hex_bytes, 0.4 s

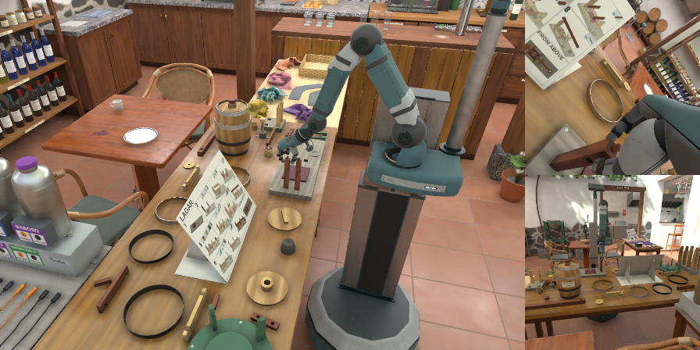R 108 882 1369, 5 98 17, -96 0 27, 15, tips 15 25 124, 16 65 125, 7 45 64. Base. Camera 1049, 0 57 82, 100 0 0

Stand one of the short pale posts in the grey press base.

7F88017CF800800800D6B7FF8207FF8007EB8037F37F2865800800800
